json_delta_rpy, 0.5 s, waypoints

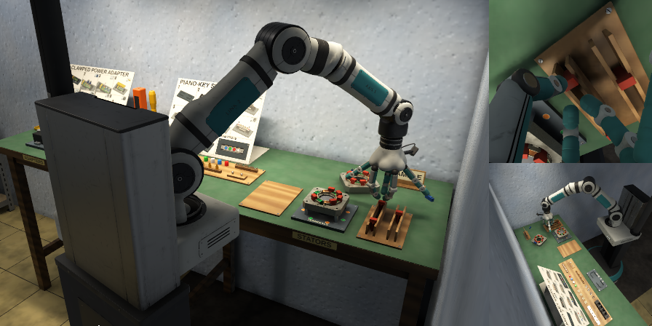R 622 -277 75, 0 0 -100, -98 -18 0, 22, tips 0 -19 147, 113 -37 129, 11 15 146, -11 16 146, -113 -37 129. Base. Camera -477 -632 644, 72 57 -40, 62 -78 0

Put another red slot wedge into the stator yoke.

{"arm": {"position": {"x": 1.1, "y": 0.4, "z": -23.5}, "rotation": {"roll": 0.4, "pitch": 0.1, "yaw": 0.0}, "grip": 0.13, "thumb": {"thumb_x": 0.0, "thumb_y": -0.1, "thumb_z": 0.0}, "index": {"index_x": -1.1, "index_y": 0.6, "index_z": 0.3}, "middle": {"middle_x": -0.7, "middle_y": -0.5, "middle_z": -0.1}, "ring": {"ring_x": 0.0, "ring_y": 0.2, "ring_z": 0.0}, "little": {"little_x": -0.3, "little_y": -0.1, "little_z": -0.4}}, "base": {"forward": -0.1, "left": -0.3, "turn_left": 0.0}}
